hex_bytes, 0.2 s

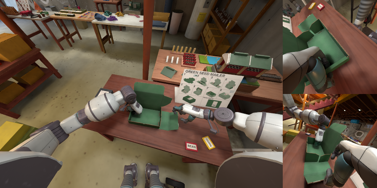R 259 637 267, -37 93 6, -68 -32 66, 23, tips 24 28 133, 25 89 135, 9 54 93. L -76 728 339, -42 90 14, -89 -43 17, 3, tips 25 -38 133, 28 -67 131, 8 -56 78. Base. Head 0 54. Camera 743, 0 81 59, 100 0 0

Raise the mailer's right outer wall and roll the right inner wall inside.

7E47AA7FD7BD8308DFCE2800800800800800800800800800800800800800800800FFF800800800800800800800800800800800800800800
